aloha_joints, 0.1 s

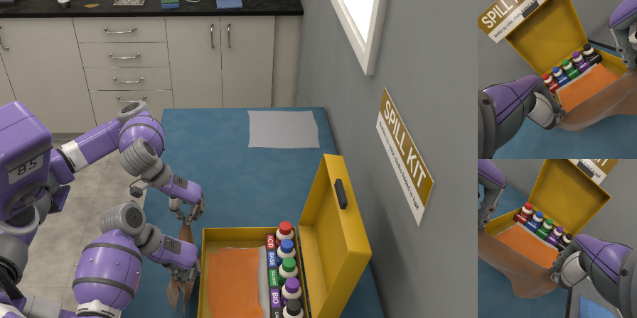R joints 138 43 -74 122 73 -98 75, 506 -99 963, 0 0 -100, 100 0 0, 0, tips 15 35 123, 23 47 125, 6 49 122, -10 43 56. L joints 139 39 -75 120 -107 98 -103, 507 79 962, 0 0 -100, -100 1 0, 0, tips 14 -37 123, 22 -44 123, 6 -50 125, -11 -43 56. Torso joints 247. Base. Camera 621 -779 1838, 1 78 -62, 100 -2 0
[2.433, 0.686, -1.316, 2.100, -1.874, 1.704, -1.799, 0.00, 0.014, -0.037, 0.123, 0.022, -0.044, 0.123, 0.006, -0.050, 0.125, -0.011, -0.043, 0.056, 2.413, 0.742, -1.286, 2.121, 1.271, -1.715, 1.313, 0.00, 0.015, 0.035, 0.123, 0.023, 0.047, 0.125, 0.006, 0.049, 0.122, -0.010, 0.043, 0.056, 0.247, 0.000, 0.000, 0.000]

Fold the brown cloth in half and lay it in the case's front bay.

[2.415, 0.678, -1.331, 2.071, -1.903, 1.682, -1.817, 0.00, 0.017, -0.053, 0.117, 0.020, -0.037, 0.120, 0.005, -0.041, 0.120, -0.011, -0.043, 0.056, 2.393, 0.743, -1.298, 2.095, 1.242, -1.692, 1.288, 0.00, 0.017, 0.051, 0.117, 0.020, 0.037, 0.120, 0.006, 0.046, 0.120, -0.010, 0.043, 0.056, 0.247, 0.000, 0.000, 0.000]
